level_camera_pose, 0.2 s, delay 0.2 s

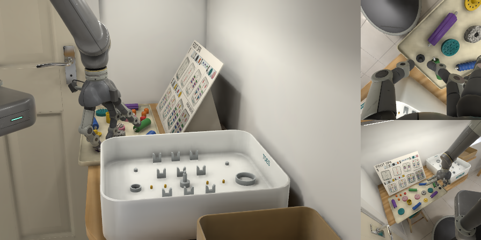R -219 468 1156, 2 100 4, 55 -5 83, 29, tips 0 -27 176, 30 125 157, 0 25 178, -30 120 161. Base. Camera 539, 0 34 94, 100 0 0
R445617539502600504555495583029t500500500i500500500m500500500r500500500 B500500500

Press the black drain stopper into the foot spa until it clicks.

R446617539502600505554495584029m500500499r500504496
